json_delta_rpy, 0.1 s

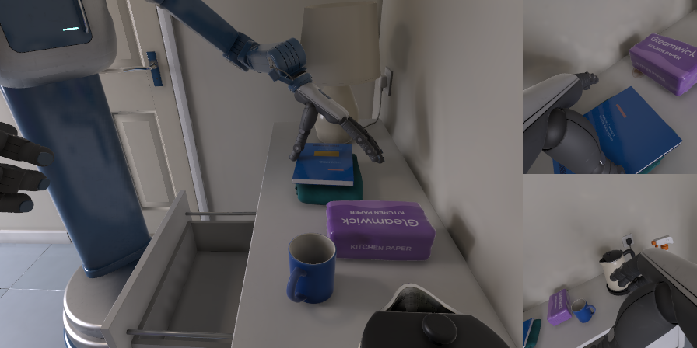R 714 -153 1151, -4 79 -62, 100 9 4, 136, tips 21 -16 175, 30 148 177, 6 149 178, -18 150 173, -40 147 146. L 634 442 877, 7 -25 -96, -86 -51 7, 136, tips 14 7 177, 37 -200 143, 6 -212 151, -25 -206 138, -54 -175 121. Camera 1152 -142 1281, -70 52 -49, 63 77 -8

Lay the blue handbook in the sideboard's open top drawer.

{"left": {"position": {"x": 4.2, "y": 3.9, "z": -0.3}}}
